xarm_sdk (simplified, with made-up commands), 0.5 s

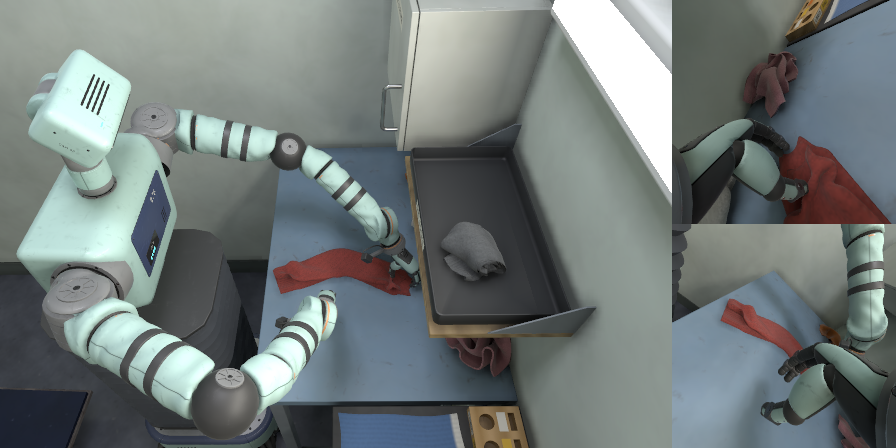R 438 -79 103, 0 0 -100, 23 97 0, 40, tips 12 13 104, 17 66 105, 4 66 105. L 644 72 24, -8 4 -100, -90 42 9, 44, tips 13 -11 104, 18 -67 105, 4 -68 105. Base. Camera 488 -590 1072, -2 63 -77, 100 0 -2
right.set_servo_cartesian([438.0, -79.1, 102.9, 179.9, 0.0, 166.8])
right.set_gripper_position(421)
right.move_thumb(12.4, 13.4, 104.1)
right.move_index(17.4, 66.0, 104.8)
right.move_middle(3.6, 65.7, 105.4)
left.set_servo_cartesian([644.3, 71.7, 23.9, 174.8, 0.1, -115.1])
left.set_gripper_position(461)
left.move_thumb(12.8, -11.4, 104.4)
left.move_index(17.7, -67.5, 105.1)
left.move_middle(3.8, -67.9, 105.4)
base.move(0.0, 0.0, 0.0)

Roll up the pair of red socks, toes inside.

right.set_servo_cartesian([438.0, -79.1, 102.8, 179.9, 0.0, 166.8])
right.set_gripper_position(424)
right.move_thumb(12.3, 13.5, 104.1)
left.set_servo_cartesian([644.5, 70.6, 15.2, 174.9, 0.2, -115.1])
left.set_gripper_position(463)
left.move_thumb(12.9, -11.1, 104.4)
left.move_index(17.7, -67.7, 105.1)
left.move_middle(3.8, -68.0, 105.4)
